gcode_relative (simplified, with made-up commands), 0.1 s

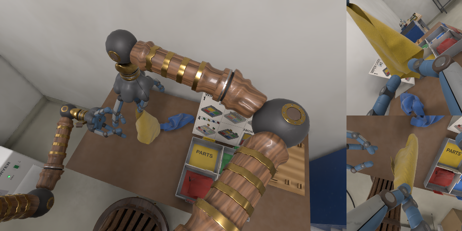R 576 -20 478, 0 0 -100, -47 -88 0, 0, tips 0 3 178, 115 0 177, -11 10 183, -115 0 177. L 542 101 282, 3 -100 0, -100 -3 0, 25, tips 0 22 179, 146 0 157, 0 -22 179, -146 0 157. Base. Camera 257 -259 1090, 45 15 -88, 31 -95 0

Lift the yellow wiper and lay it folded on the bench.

G4 P0
